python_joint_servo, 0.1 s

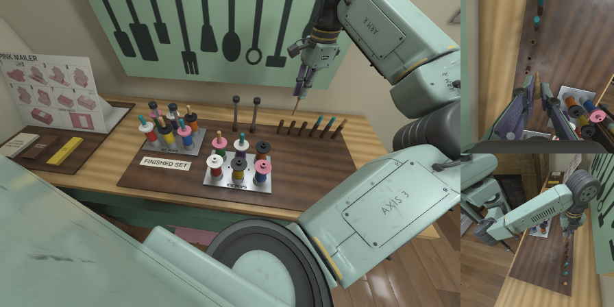R joints 41 112 -74 80 -71 109 -76, 761 26 234, 1 -1 -100, -86 -52 0, 11. Torso joints 611. Base. Head 26 52. Camera 224 33 514, 55 27 -79, 44 -90 0
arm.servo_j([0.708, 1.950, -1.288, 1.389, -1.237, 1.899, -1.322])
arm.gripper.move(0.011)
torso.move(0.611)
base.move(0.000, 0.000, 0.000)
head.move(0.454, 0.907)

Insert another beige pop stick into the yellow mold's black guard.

arm.servo_j([0.780, 1.960, -1.222, 1.585, -1.156, 1.891, -1.172])
arm.gripper.move(0.000)
